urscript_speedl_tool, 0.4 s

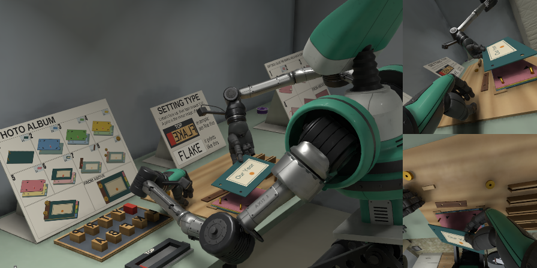R 116 639 1718, 13 24 -96, 8 96 25, 0, tips 15 41 124, 23 53 125, 6 53 125, -10 42 56, -22 41 51. L -41 716 1624, 33 86 40, -27 49 -83, 12, tips 15 -34 124, 21 -61 126, 4 -61 125, -12 -61 122, -28 -64 109. Base. Camera 1522, 0 31 95, 100 0 0

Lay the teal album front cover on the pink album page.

speedl(in_tool([0.011, 0.026, 0.025, 0.10, -0.02, 0.12]), a=5) # right
rq_move(255) # right
set_thumb([0.000, 0.000, 0.000]) # right
set_index([0.000, 0.000, 0.000]) # right
set_middle([0.000, 0.000, 0.000]) # right
set_ring([0.000, 0.000, 0.000]) # right
set_little([0.000, 0.000, 0.000]) # right
speedl(in_tool([0.000, 0.000, 0.000, 0.00, 0.00, 0.00]), a=5) # left
rq_move(170) # left
set_thumb([0.000, 0.000, 0.000]) # left
set_index([0.000, 0.000, 0.000]) # left
set_middle([0.000, 0.000, 0.000]) # left
set_ring([0.000, 0.000, 0.000]) # left
set_little([0.000, 0.000, 0.000]) # left
set_base([0.000, 0.000, 0.000])
